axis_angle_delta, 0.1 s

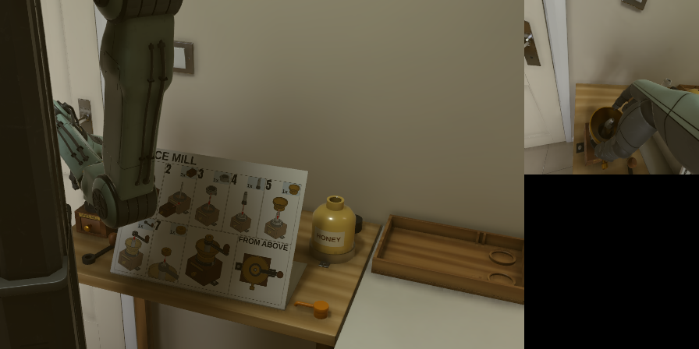R -21 531 142, -12 29 -95, 92 40 1, 56, tips 19 5 149, 19 106 150, 8 54 76, -14 52 67. Base. Camera 25 -983 848, 22 88 -43, 97 -24 2

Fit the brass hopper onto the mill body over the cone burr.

position: 0.1 0.0 -0.3; rotation: -0.92 -0.40 0.00 0.7; gripper: 4.1; thumb: 0.1 1.9 0.0; index: 0.1 -1.8 -0.1; middle: 0.0 0.0 0.0; ring: 0.0 0.0 0.0
base: 0.0 0.0 0.0
